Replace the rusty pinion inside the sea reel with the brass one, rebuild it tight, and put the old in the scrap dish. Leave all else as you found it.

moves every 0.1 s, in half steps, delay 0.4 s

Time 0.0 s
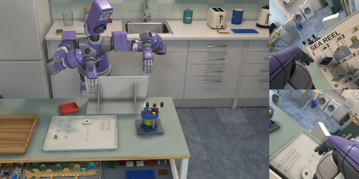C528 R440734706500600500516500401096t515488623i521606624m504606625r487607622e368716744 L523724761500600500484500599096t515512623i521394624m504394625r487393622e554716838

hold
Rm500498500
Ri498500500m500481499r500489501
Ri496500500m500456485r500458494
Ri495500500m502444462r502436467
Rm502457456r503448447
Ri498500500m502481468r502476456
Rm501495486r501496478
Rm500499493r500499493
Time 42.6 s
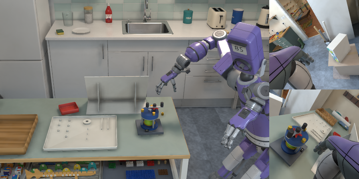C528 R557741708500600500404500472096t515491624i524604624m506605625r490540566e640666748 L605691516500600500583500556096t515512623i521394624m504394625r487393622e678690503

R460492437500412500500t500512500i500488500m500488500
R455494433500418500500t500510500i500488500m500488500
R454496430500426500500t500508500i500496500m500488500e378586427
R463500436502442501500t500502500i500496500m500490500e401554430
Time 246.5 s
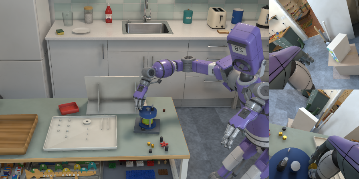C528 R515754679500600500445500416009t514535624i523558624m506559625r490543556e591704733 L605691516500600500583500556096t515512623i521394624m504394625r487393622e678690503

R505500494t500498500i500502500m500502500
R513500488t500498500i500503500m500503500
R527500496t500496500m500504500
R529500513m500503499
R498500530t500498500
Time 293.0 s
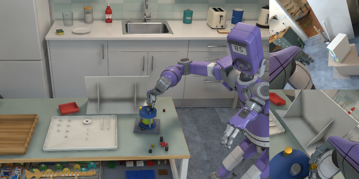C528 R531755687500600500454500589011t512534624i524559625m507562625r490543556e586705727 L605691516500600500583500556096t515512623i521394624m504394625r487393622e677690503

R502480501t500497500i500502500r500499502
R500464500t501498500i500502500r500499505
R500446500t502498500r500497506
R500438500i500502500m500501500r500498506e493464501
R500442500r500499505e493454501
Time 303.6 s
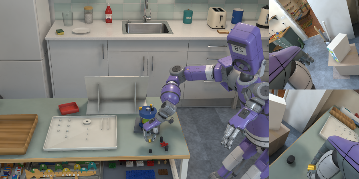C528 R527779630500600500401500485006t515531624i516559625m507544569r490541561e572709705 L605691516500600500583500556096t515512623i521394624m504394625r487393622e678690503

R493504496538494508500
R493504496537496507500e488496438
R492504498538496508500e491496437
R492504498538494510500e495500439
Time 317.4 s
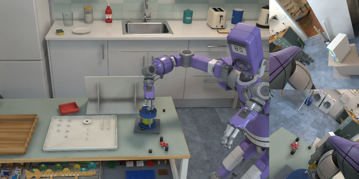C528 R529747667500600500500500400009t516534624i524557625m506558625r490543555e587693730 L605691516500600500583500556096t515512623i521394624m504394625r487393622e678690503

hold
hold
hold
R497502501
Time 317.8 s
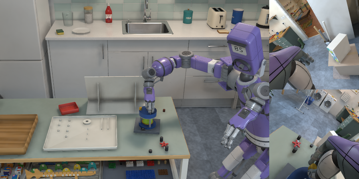C528 R530751667500600500500500400009t516534624i524557625m506558625r490543555e587694730 L605691516500600500583500556096t515512623i521394624m504394625r487393622e678690503

R497504501499500502500
R500506500
R500506500t499510497i499495498
R499504497
R499504497
R500506500
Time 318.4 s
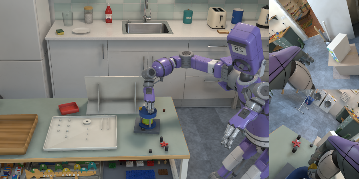C528 R529751667500600500500500400009t516534624i524557625m506558625r490543555e587694730 L605691516500600500583500556096t515512623i521394624m504394625r487393622e678690503

R501508503
R500510500
R500508500
hold
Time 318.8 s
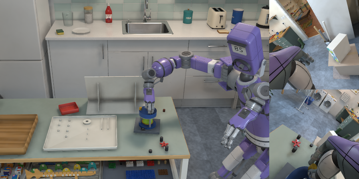C528 R529752666500600500500500400009t515534624i524557625m506558625r490543555e587695730 L605691516500600500583500556096t515512623i521394624m504394625r487393622e678690503

hold
R498502499500522500500
R498502499500548500500
R500502500500570500500
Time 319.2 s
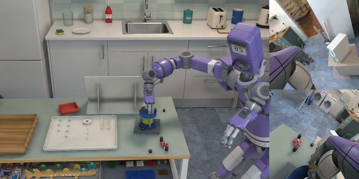C528 R529754667500600500500500400009t515533624i524557625m506558625r490543555e587695730 L605691516500600500583500556096t515512623i521394624m504394625r487393622e678690503

R499502502500580500500e533484528
R498502499500580500500
R498502499500580500500
R500502500498580499500
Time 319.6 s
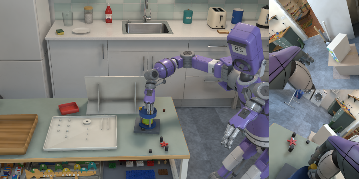C528 R529754667500600500484500401009t515533624i524556625m506558625r490543555e589695732 L605691516500600500583500556096t515512623i521394624m504394625r487393622e677690503

R499502502498580499500
R497502501499560502500
R497502501499528502500
hold
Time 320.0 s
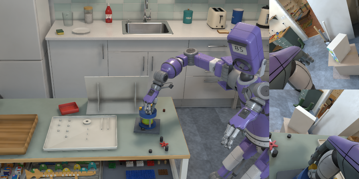C528 R529754666500600501429501429009t514533624i524556625m506558625r490543555e595692737 L605691516500600500583500556096t515512623i521394624m504394625r487393622e677690503

hold
Rt501507498i499497499m500497499
Rt500502500i500499500m500499500
R498502504t500499500i500501500m500501500
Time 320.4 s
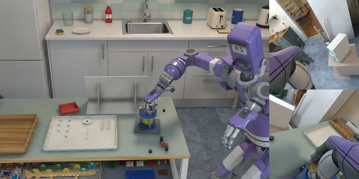C528 R529754666500600499410499457009t514533624i524556625m506558625r490543555e595693737 L605691516500600500583500556096t515512623i521394624m504394625r487393622e677690503

R499500502t500499500i500502500m500502500
R502500492t500498500i500502500m500502500
R508500479t500498500i500503500m500503500
R521500479t500496500i500504500m500504500
R532500494t500497500i500503500
R515500528t500499500
R486502554
R467502539503502499500m499493498
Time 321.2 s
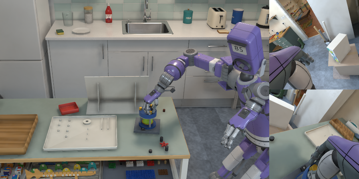C528 R530754665500600499410500457015t514530624i524559625m506561625r490543555e594693737 L605691516500600500583500556096t515512623i521394624m504394625r487393622e677690503

R467502504m499491497e477492484
R486502470i498493499
R510500454i499496499m500499500
R531500469i500502500m500502501r500499504
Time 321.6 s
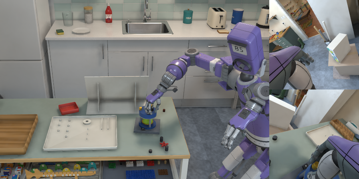C528 R533754666499600499410499457024t514528624i524562625m507572627r490543555e598693739 L605691515500600500583500556096t515512623i521394624m504394625r487393622e677690503

R537500498t501500500m501503501r500499505
R512500538i500504500r500497506
R483500556i500502500r500499505
R464502540
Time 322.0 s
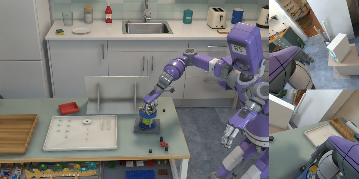C528 R529754664500600500410500457019t514528624i524561625m505563624r490543555e593692736 L605691516500600500583500556096t515512623i521394624m504394625r487393622e677690503

R468504502m499493498r500500502
R487504469m500498499
R513500453r500500501
R532498467m500501500r500500502
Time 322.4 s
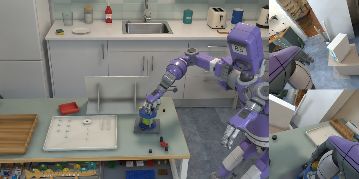C528 R532754668500600500410500457026t515528624i524566625m507571627r490540562e598693739 L605691516500600500583500556096t515512623i521394624m504394625r487393622e677690503

R537500498
R512500538
R483500556
R465502538m499494499
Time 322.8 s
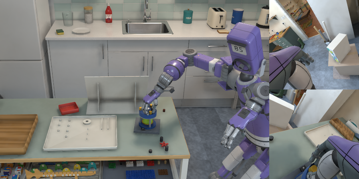C528 R529754664500600500410500457023t515528624i524565625m506565625r490540564e594693736 L605691516500600500583500556096t515512623i521394624m504394625r487393622e677690503

R468504502m499493498e481492488
R487504469m500498499
R513498453m500501500
R533498470m500501500
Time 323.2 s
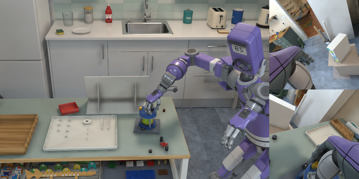C528 R532754668500600500410500457026t515528624i525567625m507571626r490540566e598693739 L605691516500600500583500556096t515512623i521394624m504394625r487393622e677690503

R537500498
R512502538
R483502556
R465504538
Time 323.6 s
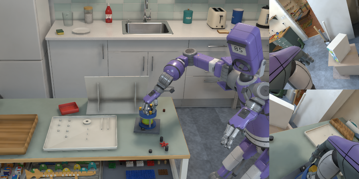C528 R529754664500600500409500457023t515528624i524565625m506565625r490540566e593692736 L605691516500600500583500556096t515512623i521394624m504394625r487393622e678690503

R465502503i499499500m499492498
R487502469m500498500
R513500453
R531500469
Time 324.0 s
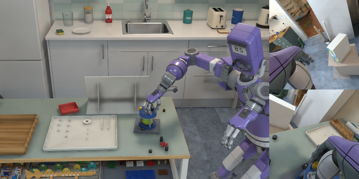C528 R533754666499600500410499457026t515528624i524565625m507573627r490540566e598693739 L605691516500600500583500556096t515512623i521394624m504394625r487393622e678690503

R536500500
R512500538
R483500556
R464502540e504494502
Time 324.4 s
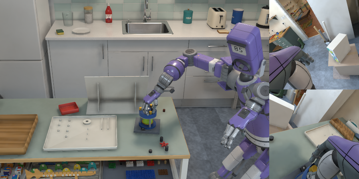C528 R529755665500600500410500457023t515528624i524566625m506565625r490540566e593693736 L605691516500600500583500556096t515512623i521394624m504394625r487393622e678690503

R468502502m499493498e479492485
R488502467i499496499m500499499
R513500453
R531498469m500501500
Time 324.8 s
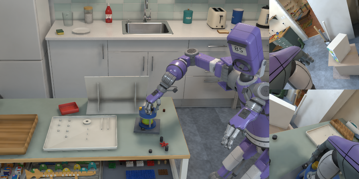C528 R533754666499600500410499457026t515528624i523566625m507573627r490540566e598693739 L605691516500600500583500556096t515512623i521394624m504394625r487393622e678690503

R537500498
R512502538
R483500556
R464502540m499495499
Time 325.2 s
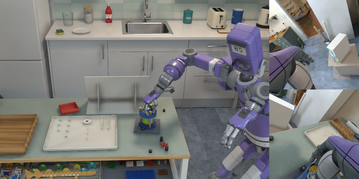C528 R529755664500600500410500457023t515528624i523565625m506565625r490540566e593692736 L605691516500600500583500556096t515512623i521394624m504394625r487393622e678690503

R466502505m499492499
R484500487m500498500
R503498486
R509498491m500501500
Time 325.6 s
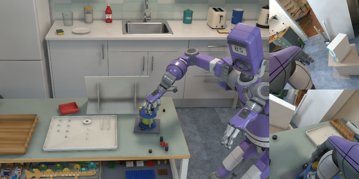C528 R532754668500600500410500457026t515528624i524567625m507572626r490540566e598693739 L605691516500600500583500556096t515512623i521394624m504394625r487393622e678690503

hold
hold
hold
R503500486
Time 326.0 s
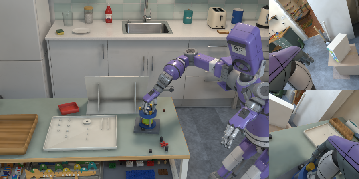C528 R528754668500600500410500457022t515528624i523566625m506565625r490540566e595693737 L605691516500600500583500556096t515512623i521394624m504394625r487393622e678690503

R511500474
R525500477
R532500494
R512500529
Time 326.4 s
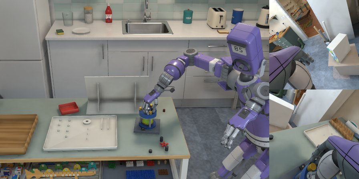C528 R529754667500600500409500458023t515528624i523565625m506566625r490540566e595693737 L605691516500600500583500556096t515512623i521394624m504394625r487393622e678690503

R484502555
R465502538e506492505
R465502503m499492498
R487502469m500498499
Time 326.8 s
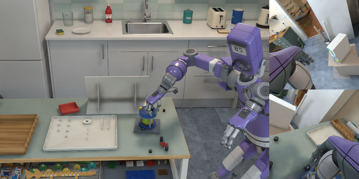C528 R533754663500600500410500457023t515528624i523565625m506566625r490540566e595693737 L605691516500600500583500556096t515512623i521394624m504394625r487393622e678690503

R513502453i500499500
R533500470m500501500
R537498498
R512500538
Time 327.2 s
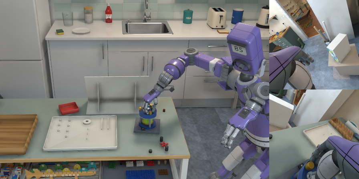C528 R529754668500600500410500457023t515528624i524567625m506566625r490540566e596692738 L605691516500600500583500556096t515512623i521394624m504394625r487393622e678690503

R483500556
R465502538m499495499
R465504503m499492498
R487502469
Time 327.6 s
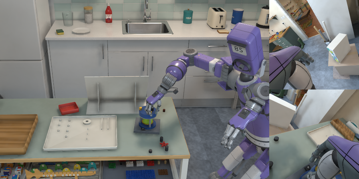C528 R534754663500600500410500457024t515528624i524566625m506568626r490540566e595693737 L605691516500600500583500556096t515512623i521394624m504394625r487393622e678690503

R513500453m500499500e474496480
R532500467m500501500e492492494
R537500498e516496513
R514500538
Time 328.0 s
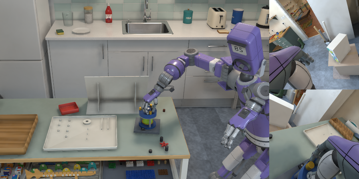C528 R528755668500600500410500457023t515528624i524566625m506565625r490540566e596693738 L605691516500600500583500556096t515512623i521394624m504394625r487393622e677690503

R483500556
R464504540m500495499
R466504501m500492498
R488502467m500498499
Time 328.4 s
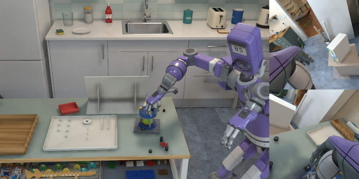C528 R534754663500600500410500457024t515528624i524566625m506568626r490540566e594692737 L605691516500600500583500556096t515512623i521394624m504394625r487393622e677690503

R513500453m500499500
R533498470m500501500
R537498498
R511500537
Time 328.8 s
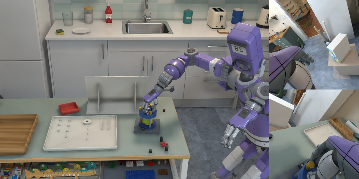C528 R529755669500600500410500457023t515528624i524567625m507566625r490540566e596692738 L605691516500600500583500556096t515512623i521394624m504394625r487393622e677690503

R483502556
R464504540
R468504502m499492499
R488502467m499498500e469494478
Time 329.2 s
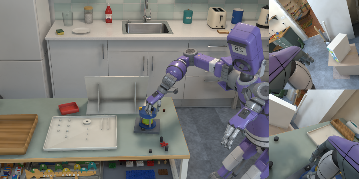C528 R534754663500600500410500457024t515528624i524566625m507567625r490540566e595693737 L605691516500600500583500556096t515512623i521394624m504394625r487393622e677690503

R513500453
R531498469m500501500
R538500496
R512500538
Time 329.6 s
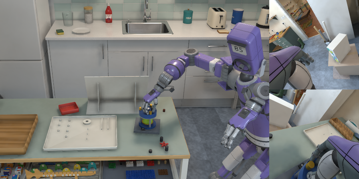C528 R529755669500600500410500457023t515528624i524567625m507566625r490540566e596693738 L605691516500600500583500556096t515512623i521394624m504394625r487393622e677690503

R483502556
R464502540m499496499
R466502501m499492498
R487502469m500498499
